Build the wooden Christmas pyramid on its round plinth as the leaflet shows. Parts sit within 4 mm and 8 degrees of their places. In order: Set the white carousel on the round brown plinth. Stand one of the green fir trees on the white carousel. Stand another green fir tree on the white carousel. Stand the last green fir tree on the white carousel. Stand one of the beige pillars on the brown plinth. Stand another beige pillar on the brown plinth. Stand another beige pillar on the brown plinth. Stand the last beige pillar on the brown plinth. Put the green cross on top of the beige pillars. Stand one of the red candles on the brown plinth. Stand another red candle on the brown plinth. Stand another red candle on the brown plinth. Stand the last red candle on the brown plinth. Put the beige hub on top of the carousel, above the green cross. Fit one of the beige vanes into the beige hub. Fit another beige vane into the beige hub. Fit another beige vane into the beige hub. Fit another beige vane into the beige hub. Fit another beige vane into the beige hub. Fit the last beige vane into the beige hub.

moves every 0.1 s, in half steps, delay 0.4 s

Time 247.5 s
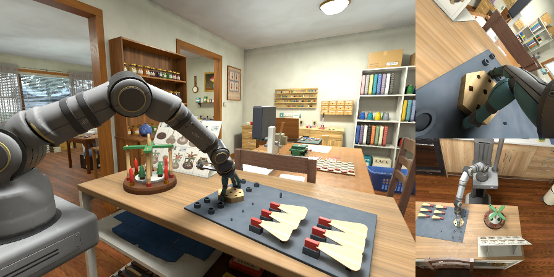C509 R523584438502600502555497583081t513483600i518595601m504590605e460496371

Rt500524504i500486504m500490501
Rt500533503i499479505m500484501
Rm500482501
Rm500482501
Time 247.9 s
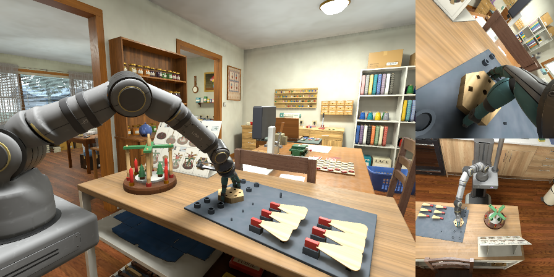C509 R523584438502600502555497583081t513485602i518596600m504590605e460496371

hold
hold
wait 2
R500502502
hold
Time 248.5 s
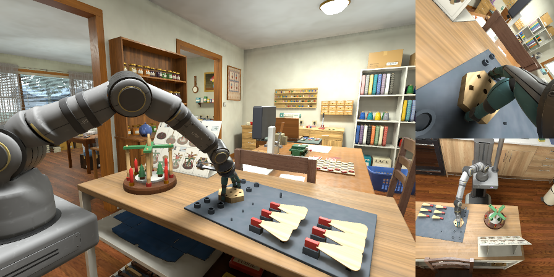C509 R523584438502600503555497583081t513491603i517591602m503590605e460496371

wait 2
Rt498528502i500481504m501480501
hold
R500500498
R500488498
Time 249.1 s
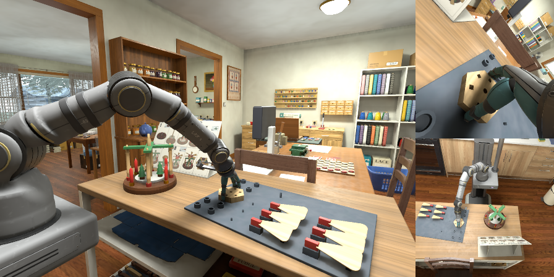C509 R523584438502600502555497583081t513491603i517592602m503591605e460496372

R500470500
R500444502
R493422503500498500500
R480398508500494500500
R464384515500490500500
R442382525500484500500t498527502i500481504
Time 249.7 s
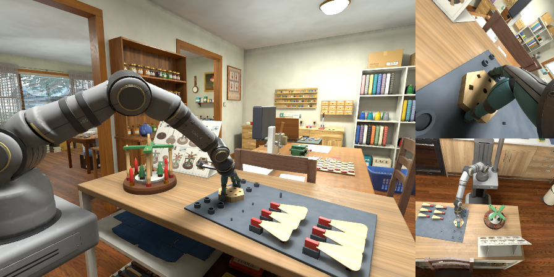C509 R523582438502600502555497583081t513491603i517592602m503591605e458494371

R424390532500480500500
R406404541500478500500
R393418544500478500500
R384432548500478502500
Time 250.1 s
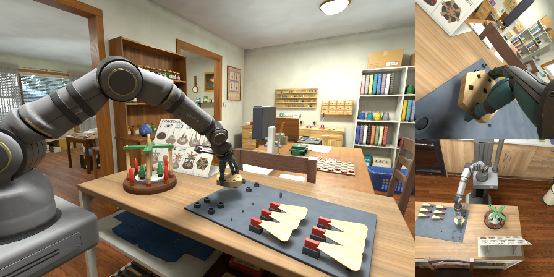C509 R520565439502600502552497585081t513491603i517592602m503591605e452483370

R380440550500478502500
R380444552500478502500
R378446551500478500500
R380446552500478500500
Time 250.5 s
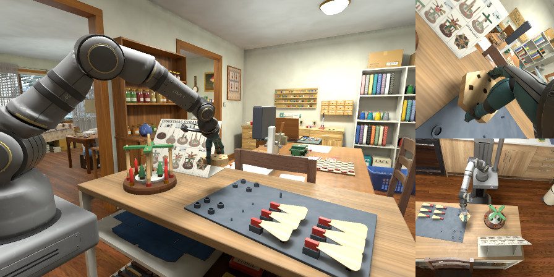C509 R504549446502600503541497591081t513491603i518592602m503591605e441473369

R380446552500478500500
R380446552500478502500
R378446551500478502500
R378448551500478502500t498526502m501479501
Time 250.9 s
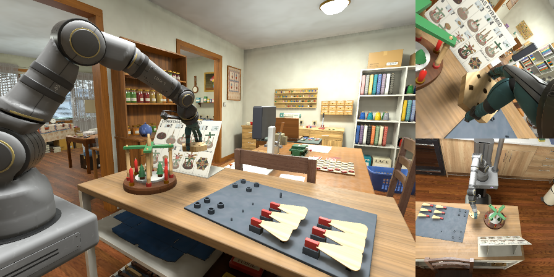C509 R483540455502600503529497596081t513491603i518592602m504591605e432468369

R378452551500478500500
R384462548500482500500
R395474544500488500500
R422492533500492500500
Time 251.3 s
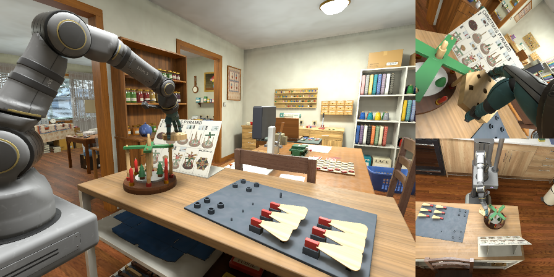C509 R460529465501600503515497599081t513491603i518592602m504591605e424465370

R449508522
R477516512t499525502i499480504m500478501
R491516504
R500512500
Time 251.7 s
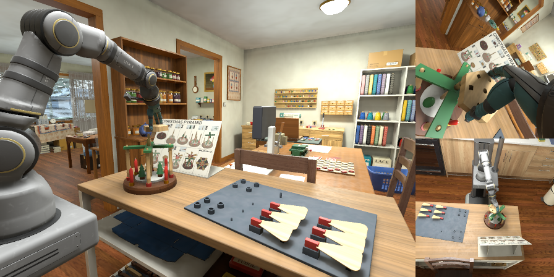C509 R443525472501600502507498600081t512491603i518592602m504591605e419464372

hold
hold
hold
R502500500
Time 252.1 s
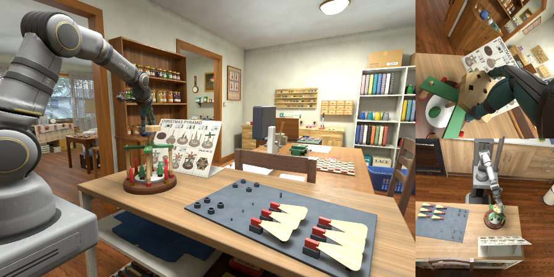C509 R438527474501600502506498600081t512491603i518592602m504591605e419464373

hold
Rt500524502
hold
hold
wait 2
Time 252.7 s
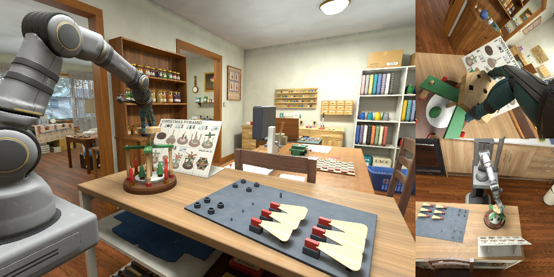C509 R438528474501600502506498600081t512491603i518592602m504591605e420464373

R502498498
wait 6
R502500500500500502500
hold
R500504500t498523502m500477501
R500508500
R500512498
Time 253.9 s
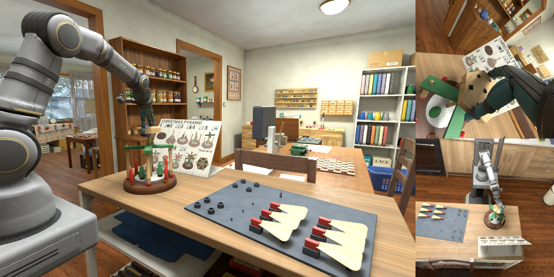C509 R438528474501600502506498600081t513491603i518592602m504591605e420464373

R500514498
R502514498
R502514500
R502512500
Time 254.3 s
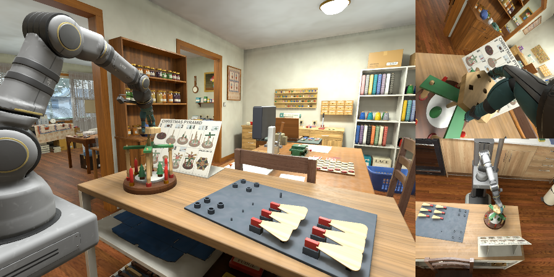C509 R438529474500600502506498600081t513491603i518592602m503591605e420464373

R500512500
R500512500
R502512500
R502514500
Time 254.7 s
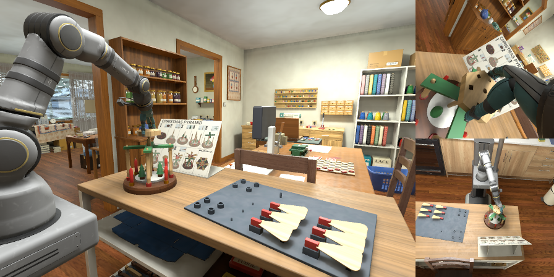C509 R438531474500600502506498600081t513491603i518592602m503591605e420465374

R502514498
R500512498
hold
hold
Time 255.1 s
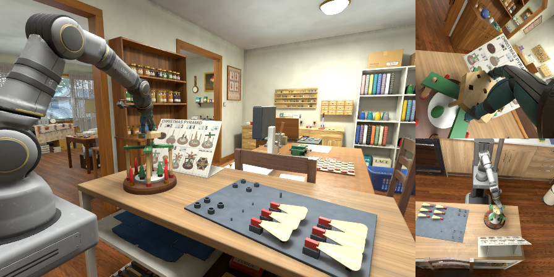C509 R438533474500600502506498600081t513491603i518592602m503591605e421465374

hold
Rt498517503i499485504m501484502
Rt499506501i500495501m500494501
Rt500499500i500501500m500501500
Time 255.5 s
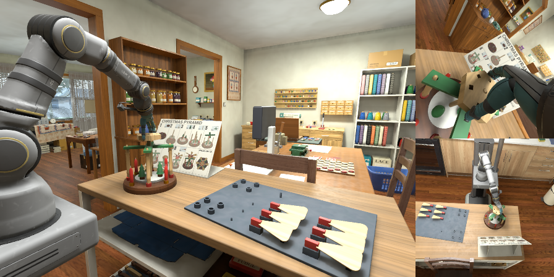C509 R438535474500600502506498600081t513489603i517591602m504590605e421465374

Ri500502499m500502499
Rt500499500i500502499m500502499
Rt501500500i500502498m500502498
Rt500497499i500506496m500505496
Rt500491495i500509494m500505496
Rt499493496i500507496
Rt500497498i500502499m500501500
Rt500501500i500498502m500499501
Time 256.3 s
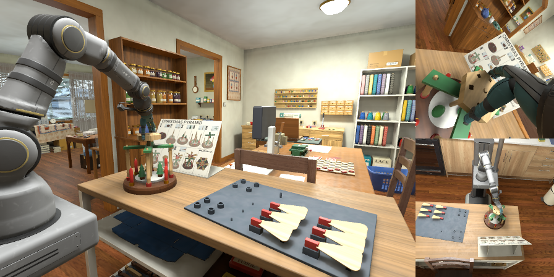C509 R438535474500600502506498600081t513487602i518595600m503594603e421465374

Ri500496503
Ri500496503
Ri500496503
hold
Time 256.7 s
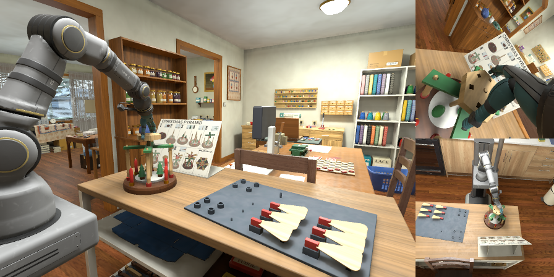C509 R438535474500600502506498600081t513481599i518602596m503598601e421465374

hold
R502484500i500499500
R502468498t500501500i500495503m500497502
R512450492500500502500t500503502i500494504m500495503
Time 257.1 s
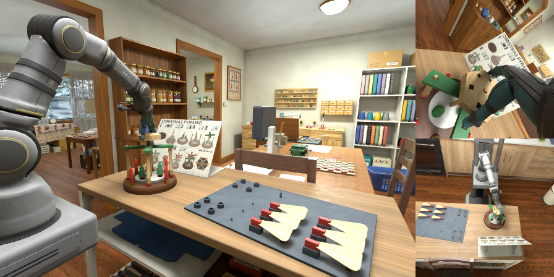C509 R438535474500600502506498600081t513482599i518598599m503597601e421465374

R522444480t500504502i500493503m500494503
R551450457501506506500t500504502m500495502
R576462436500510508500t500505502i500498501m500499500
R596476419502516511500t500507502i500498501m500498500
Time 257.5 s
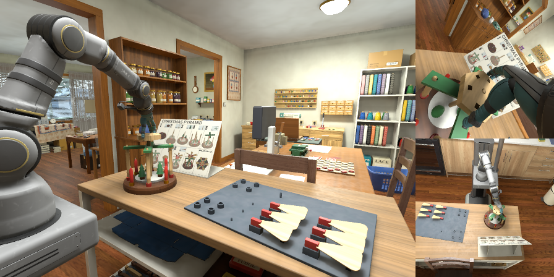C509 R438532474500600502506498600081t513483599i518595601m503596602e420465373

R603486412502518513500t500501501i500503499m500499501
R605494411502520513500t500501500i501500500m500499500
R605498411501518515500t500506501i500496501m500497501
R605500411501518515500t500501500i500501499m500499500
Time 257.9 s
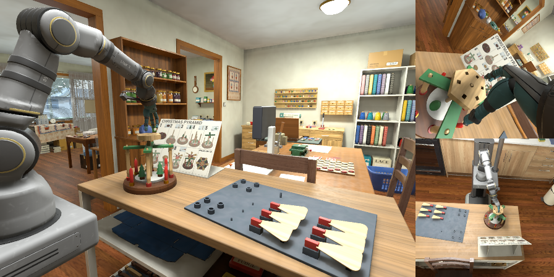C509 R447524467497600503509498600081t513488602i517587605m503591604e419463367

R606500409501518515500t500499500i500503499
R606500409502520513500m500501500
R603500410502520513500
R598500416502518511500
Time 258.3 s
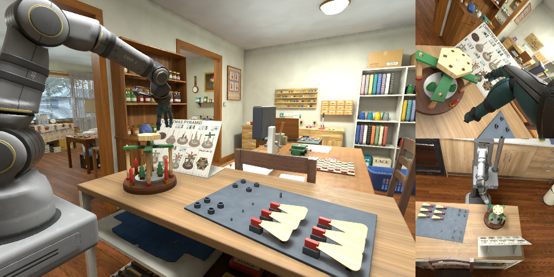C509 R464523452489599505520497598081t513492603i518585605m503589605e419462363

R589500424500514508500
R571502443501508504500
R549502459
R527500479
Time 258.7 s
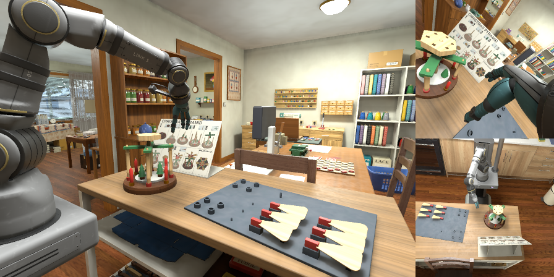C509 R481523436482598508532498595081t513490603i518589604m503589605e424463360

hold
hold
hold
hold
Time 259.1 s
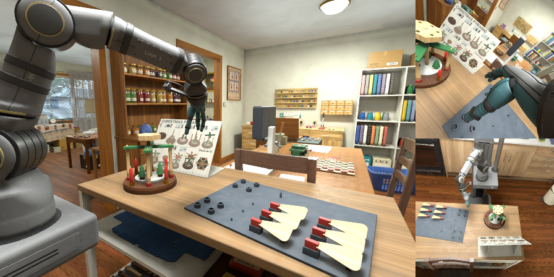C509 R493523426480597510536498593081t513490603i518589604m503589605e429464359

R500500500
hold
Ri501500500
Rm501500500
Ri502500500m502500500
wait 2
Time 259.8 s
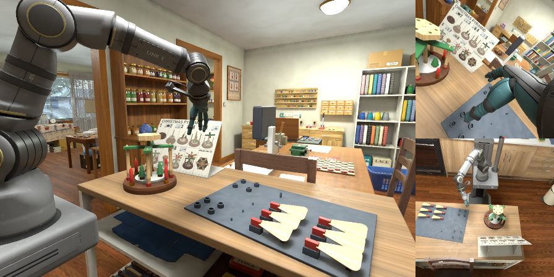C509 R493523426480598509536498593081t513490603i519589604m505589605e429464359

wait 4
B500496500
B500486500
B500473500
B500460500
B500449499
B500440499
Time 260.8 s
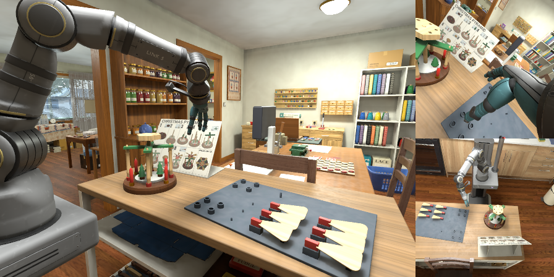C509 R494523425480598509536498593081t513490603i520589604m505589605e430464358

B501435499
B501432500
B500431500
B500433500
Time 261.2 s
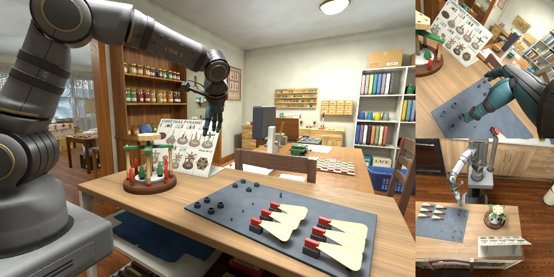C509 R514523413480598509536498593081t513490603i520589604m505589605e447464348

B500439499
B500447499
B500457500
B500468500
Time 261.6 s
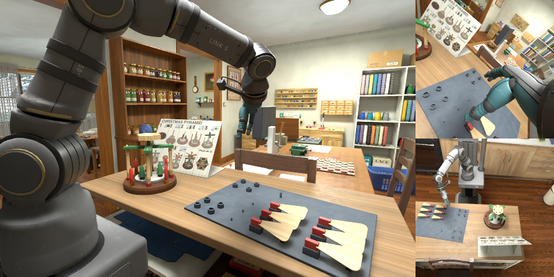C509 R538523398480598510536498593081t513490603i520589604m505589605e470464333

B500482500
hold
hold
hold
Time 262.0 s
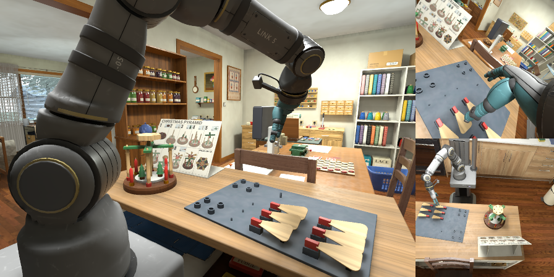C509 R551523390480597510536498593081t513490603i520589604m505589605e486464324

hold
hold
hold
hold
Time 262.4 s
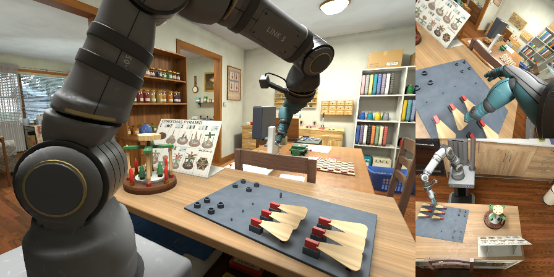C509 R551523390480598509536498593081t513490603i520589604m505589605e487464323

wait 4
R508512500
R519526498500502502500
R536550495501506504500
R553570492502512509500
R565588490504518511500
